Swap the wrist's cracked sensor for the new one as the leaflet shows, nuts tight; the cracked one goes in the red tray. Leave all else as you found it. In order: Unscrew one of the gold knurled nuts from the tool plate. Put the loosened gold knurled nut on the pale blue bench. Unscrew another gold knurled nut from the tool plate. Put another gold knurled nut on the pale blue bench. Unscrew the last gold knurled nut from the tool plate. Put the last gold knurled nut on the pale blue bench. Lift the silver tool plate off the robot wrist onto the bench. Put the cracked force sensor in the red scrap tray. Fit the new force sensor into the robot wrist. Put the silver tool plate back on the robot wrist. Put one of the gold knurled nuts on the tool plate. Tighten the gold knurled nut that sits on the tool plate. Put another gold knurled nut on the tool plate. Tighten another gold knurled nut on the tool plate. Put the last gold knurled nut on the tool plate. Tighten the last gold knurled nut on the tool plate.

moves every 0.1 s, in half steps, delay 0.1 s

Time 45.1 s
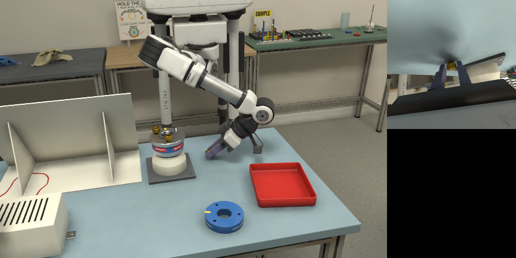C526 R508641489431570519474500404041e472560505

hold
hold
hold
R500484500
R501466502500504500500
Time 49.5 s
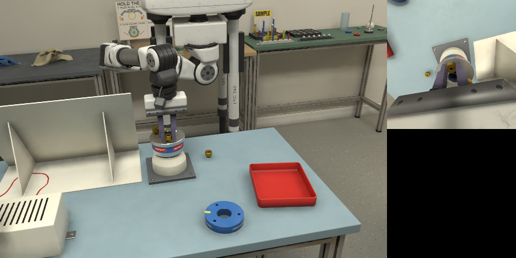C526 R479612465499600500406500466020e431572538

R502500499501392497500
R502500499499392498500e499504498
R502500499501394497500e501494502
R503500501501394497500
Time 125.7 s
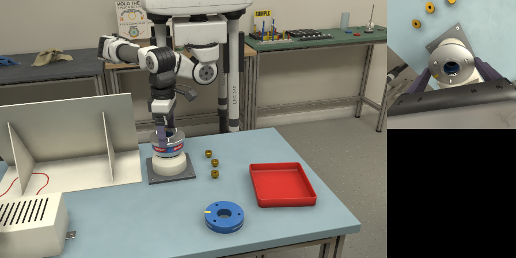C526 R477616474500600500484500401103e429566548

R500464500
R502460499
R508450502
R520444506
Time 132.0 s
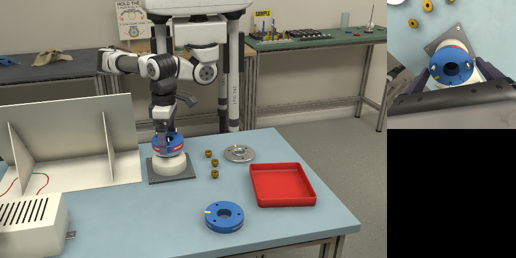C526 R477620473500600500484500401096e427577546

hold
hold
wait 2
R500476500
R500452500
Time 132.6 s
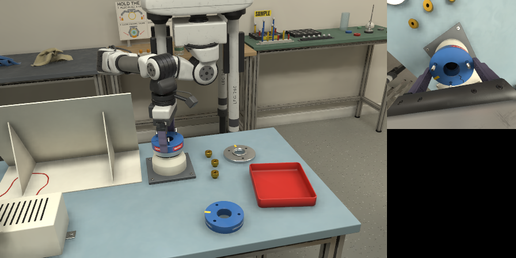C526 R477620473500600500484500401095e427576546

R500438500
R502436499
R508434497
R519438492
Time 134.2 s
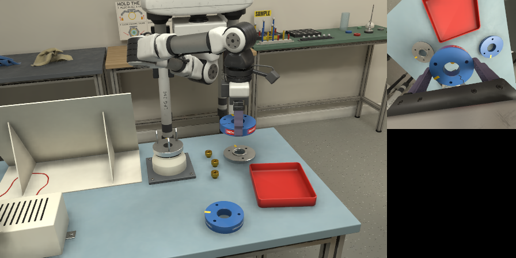C526 R535599452499600500489500401095e468560507

R597512466499496498500
R589528468499494498500
R563560476499494498500
R536586486500492500500
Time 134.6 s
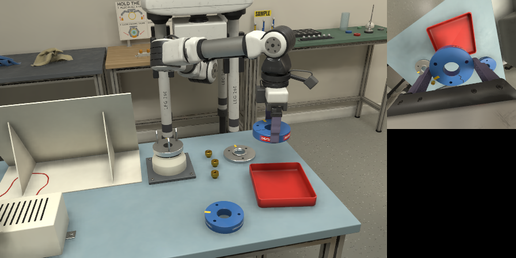C526 R552603446500600500492500400095e483564499

R513600494500492500500
R502598499500492500500
R498582501499494498500
R498560501499496498500
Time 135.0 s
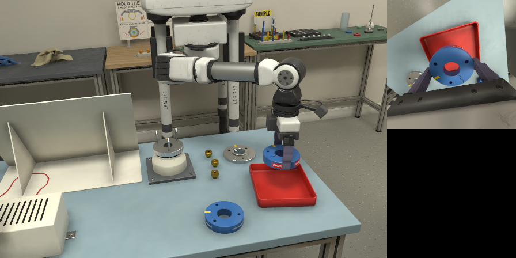C526 R555624444500600500498500400095e482574496

R498532501500498500500
hold
hold
hold
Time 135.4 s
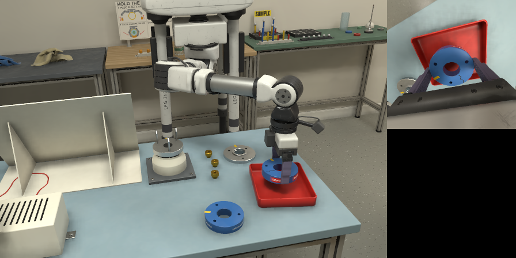C526 R555630444500600500499500400095e481576496

R500498500
R500502500
R502516496
R504532495
R505540492
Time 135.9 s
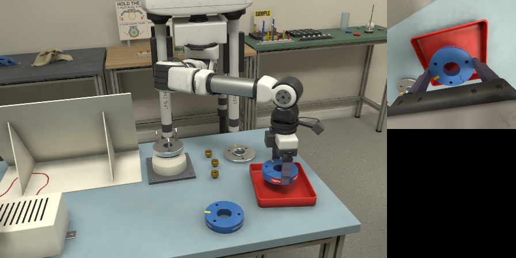C526 R555633444500600500499500400095e482578495

R505536492
R502526496
R502518499
R501508502
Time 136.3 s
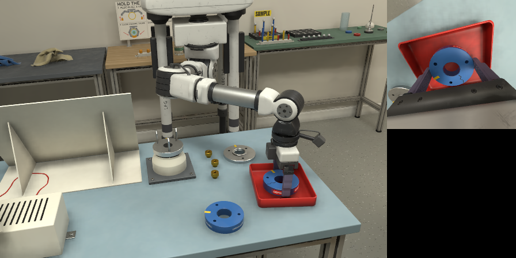C526 R556640443500600500499500400095e482581494

hold
hold
R500504500500500500515
hold
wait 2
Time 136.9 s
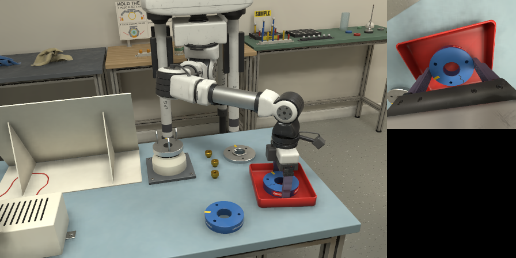C526 R556641443500600500499500400104e482581494

hold
hold
hold
hold
R500480500
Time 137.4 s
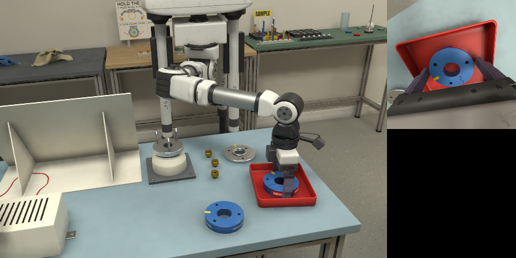C526 R556641443500600500499500400110e482581494

R500458500
R496442498500498500500
R490442492500492500500
R469448477500476500500
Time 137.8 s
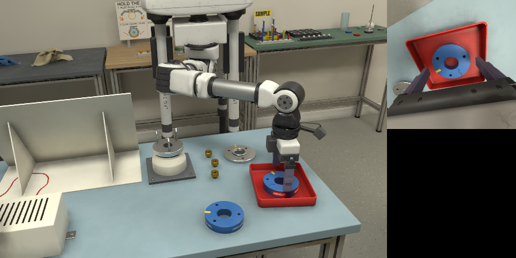C526 R555631442500600500502500400110e483576495

R446458461500458500500
R429476449500446500500
R423492443500442500500
R421500441500440500500
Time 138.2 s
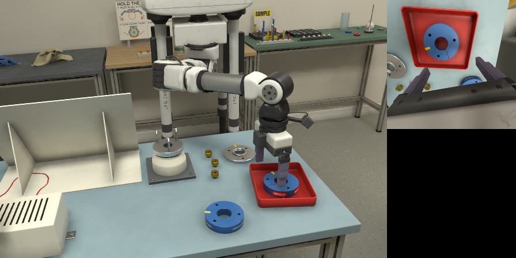C526 R541625433500600500536500407110e479576496

R419500441500438500500
R420500442500438500500
R421504441500440500500
R426512445500442500500
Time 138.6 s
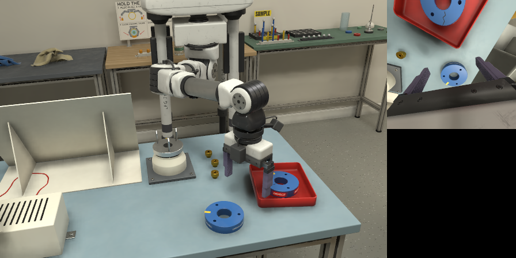C526 R524625420500600501573500432110e478579496

R434524450498448501500
R455538467498464501500
R479546485498482501500
R494532494
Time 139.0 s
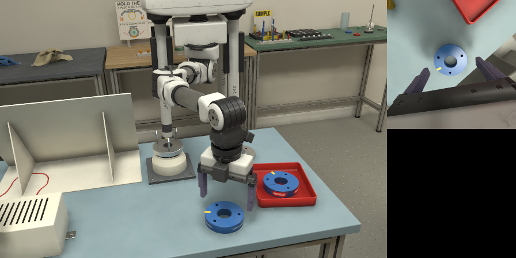C526 R514633413500600500589500454110e479583495

R499512498
hold
hold
R498516501
R497532499
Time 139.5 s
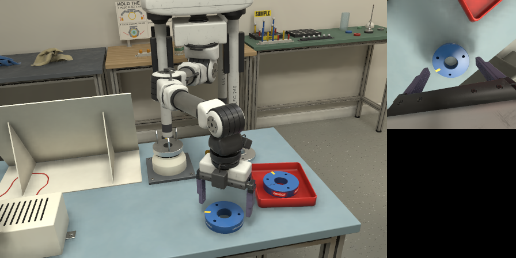C526 R514634413500600500589500454110e478584495

R497540499
R500534500
R500522500
hold
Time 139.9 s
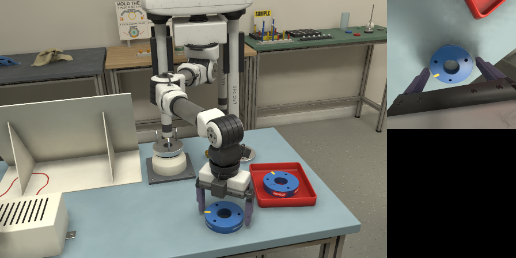C526 R513642413500600500589500454110e477588495

R500500500
R501498502500500500472
hold
R500500500
hold
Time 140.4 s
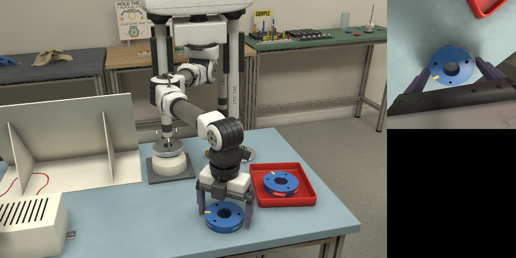C526 R513642413500600500589500454100e477588495

hold
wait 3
R500492500
R500482500500502500500
R500458500500514500500
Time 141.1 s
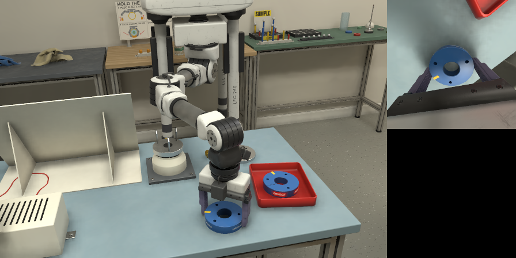C526 R513641413500600500589500454095e477587495

R500434500500528500500
R499410503500544500500
R495396508500554500500
R485392524500558500500
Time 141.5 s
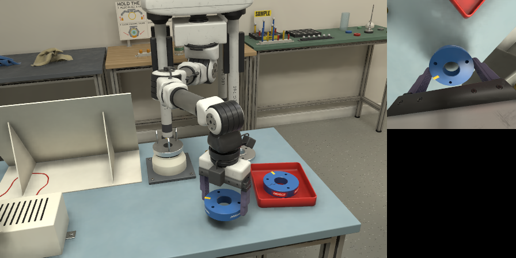C526 R513626413500600500575500434095e479579496

R474400541500560500500
R461420561500558500500
R450442578500552500500
R443468589500542500500
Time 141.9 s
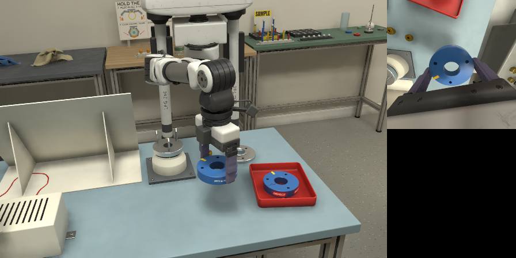C526 R507608424500600500541500409095e467569504

R440484596502534499500
R440494599502530499500
R439498597502530499500
R440500599502528499500
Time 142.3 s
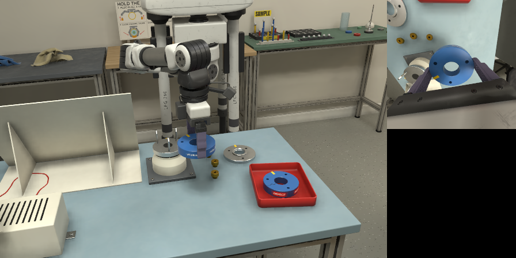C526 R495604443500600499516499401095e447565521

R442500597503528501500
R440498596503528501500
R443500592502526499500
R454508575502520499500
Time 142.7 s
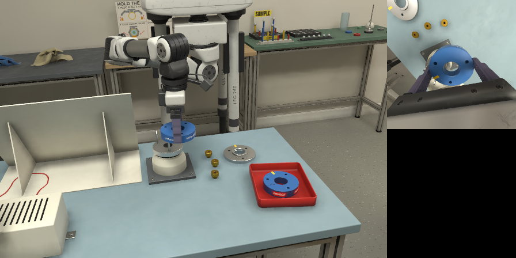C526 R483604464500600500495500400095e434564540

R467516555500514500500
R484514530500508500500
hold
hold
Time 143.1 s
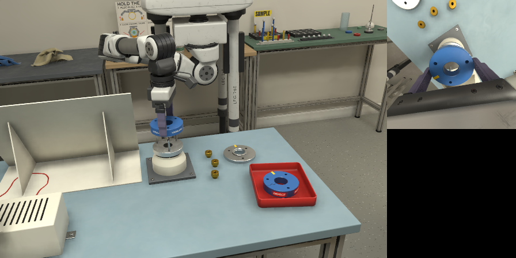C526 R477607474500600500486500401095e429565548

hold
R499502498
R499508498
R500510500
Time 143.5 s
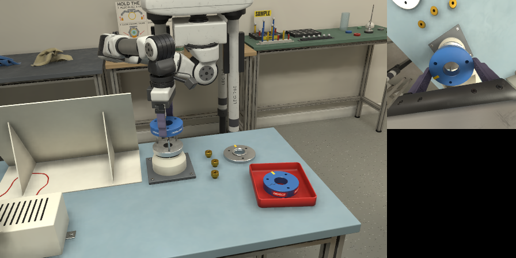C526 R477608473500600500486500401095e429566548

R500510500
R500508500
R500508500
R500506500
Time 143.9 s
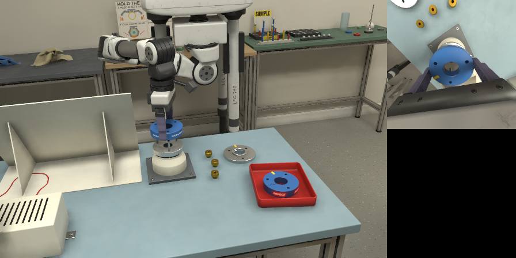C526 R477610473500600500486500401095e429567548

hold
hold
hold
R500514500
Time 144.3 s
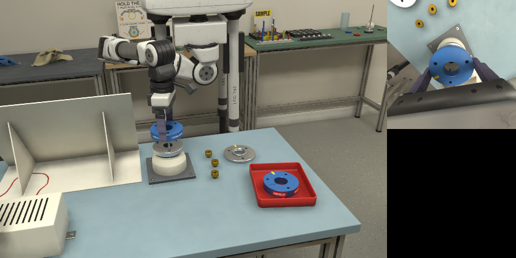C526 R477611473500600500486500401095e429567548

R500528500
R500536500
R500534500
R500528500
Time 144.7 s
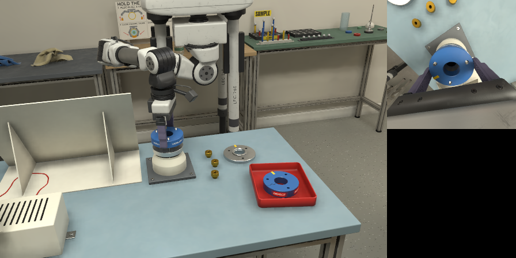C526 R477618473500600500486500401095e428570547

R500520500
R500510500
hold
hold
R500504500500500500515
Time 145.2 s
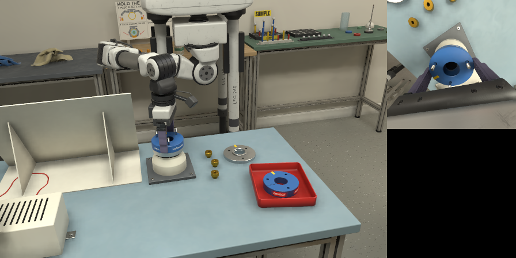C526 R477620473500600500486500401095e427571547

hold
hold
hold
hold
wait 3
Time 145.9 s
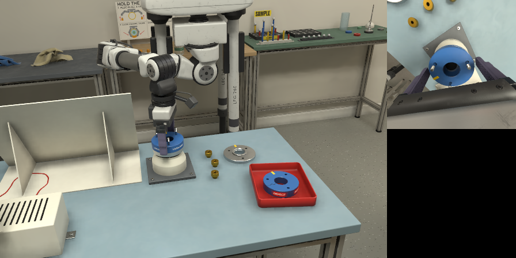C526 R477621473500600500486500401110e427571547

R500480500
R501460502
R508444502
R520442506
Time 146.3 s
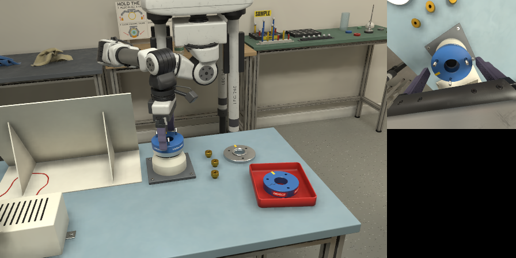C526 R478614474500600500486500401110e428568547

R552454514
R582474523e523466480
R599490528
R603496531
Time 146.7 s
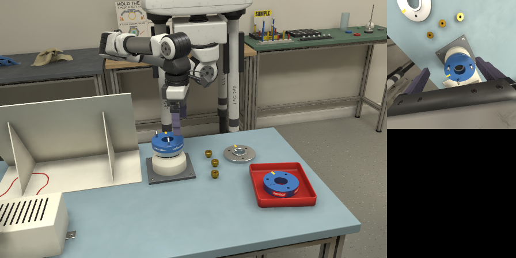C526 R493607478499600500486500401110e433561543

R604500532e526508445
R603502531500502500500e531512437
R602512529e538498442
R601524530e542506440
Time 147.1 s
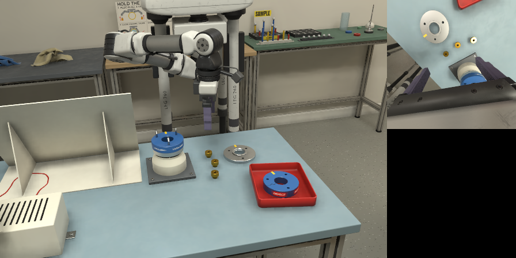C526 R515608484499600500485500401110e440561532

R591544527e538532433
R576566522
R555586515502502499500
R534594512
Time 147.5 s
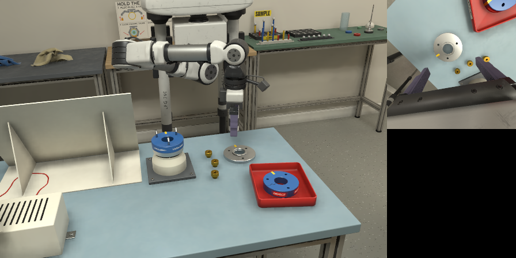C526 R531621488499600500484500401110e448566519

R516586506
R507568503499500498500
R500538500
hold
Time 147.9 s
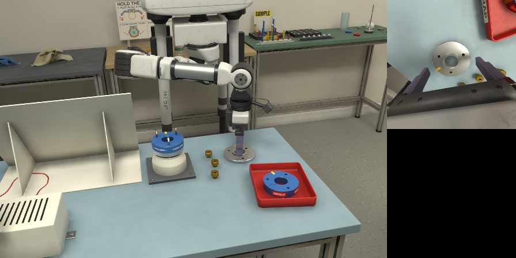C526 R534636489500600500484500401110e448572516

hold
hold
R500514500
R500528500
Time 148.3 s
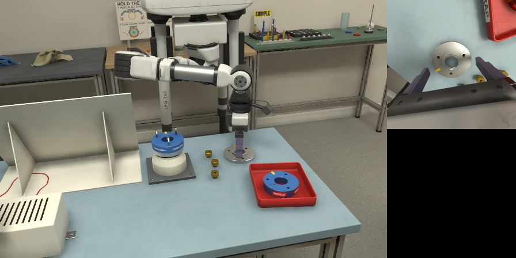C526 R533637489500600500484500401110e448573516

R500534500
R500530500
R500520500
hold
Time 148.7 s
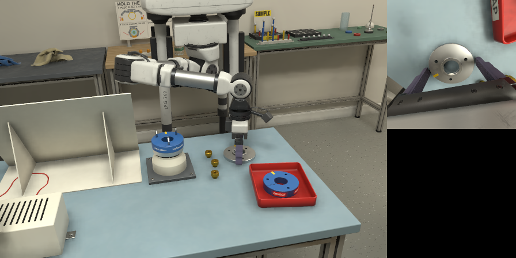C526 R533643489500600500484500401110e448575515

hold
R500498500500500500480
hold
hold
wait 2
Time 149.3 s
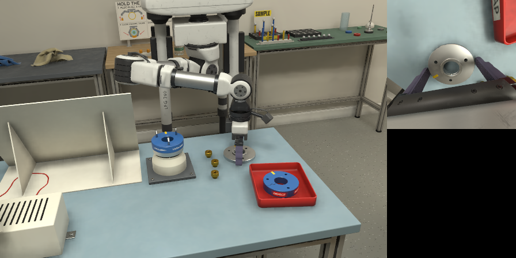C526 R533643489500600500484500401103e448575515

hold
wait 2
R500492500
R500482500
R500460500
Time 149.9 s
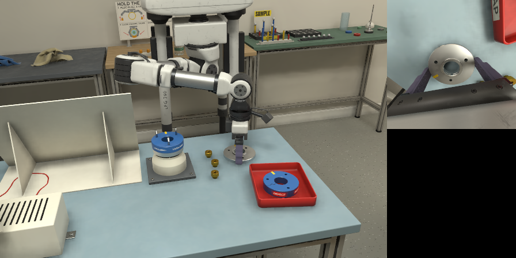C526 R533641489500600500484500401103e448575516

R500438500
R497412499
R491398497
R474396493
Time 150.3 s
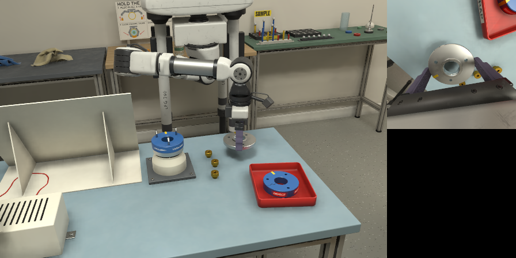C526 R533624489500600500484500401103e448567519

R455402486
R432422480
R412444474
R399468470
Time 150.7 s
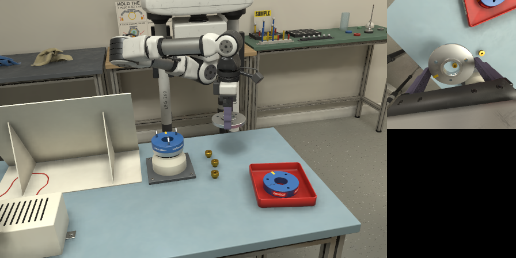C526 R519607485500600500484500401103e441564528

R394484469
R394494469
R392498470
R392502470
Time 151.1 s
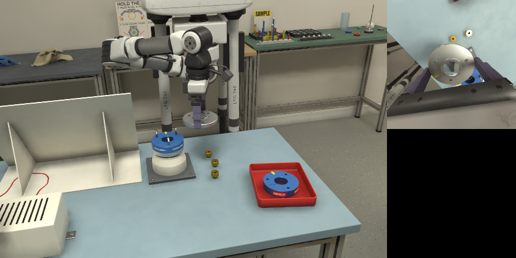C526 R496605479500600500484500401103e433569538

R397502469e477496549
R417510475e486488540
R441514483e489498526
R470512491e494506509
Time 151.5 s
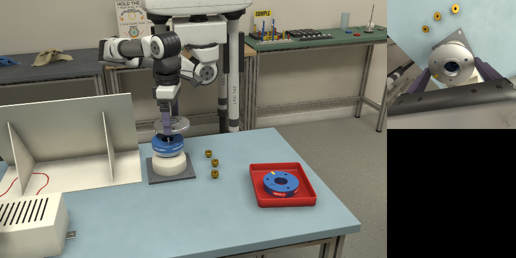C526 R479607474500600500484500401103e429569546

R490506495e498502501
hold
hold
R501502502
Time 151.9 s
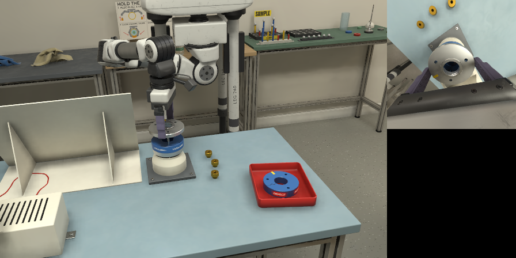C526 R477608473500600500484500401103e429569546

R501506502
R501510502
R500512500
R500512500
